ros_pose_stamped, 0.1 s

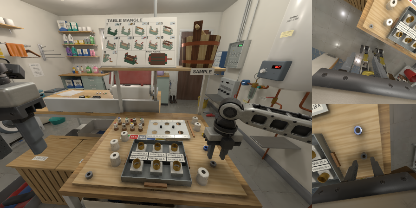R 381 -309 70, -1 -1 -100, -24 -97 1, 38. L 325 210 269, 1 0 -100, 0 -100 0, 50. Base. Head -11 23. Camera 131 -17 426, 90 -17 -40, -19 -98 0
right_pose: {position: {x: 0.3814, y: -0.3092, z: 0.0703}, orientation: {x: 0.992, y: -0.122, z: -0.004, w: 0.003}}
right_gripper: {position: 0.0377}
left_pose: {position: {x: 0.3252, y: 0.2097, z: 0.2686}, orientation: {x: 1.000, y: 0.000, z: 0.004, w: 0.002}}
left_gripper: {position: 0.0497}
base: {forward: 0.0000, left: 0.0000, turn_left: 0.000}
head: {pan: -0.188, tilt: 0.410}

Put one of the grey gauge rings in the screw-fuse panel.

right_pose: {position: {x: 0.3819, y: -0.3095, z: 0.0670}, orientation: {x: 0.992, y: -0.123, z: -0.001, w: 0.003}}
left_pose: {position: {x: 0.3087, y: 0.2365, z: 0.2666}, orientation: {x: 1.000, y: 0.000, z: 0.000, w: -0.003}}
base: {forward: -0.0001, left: 0.0000, turn_left: 0.000}
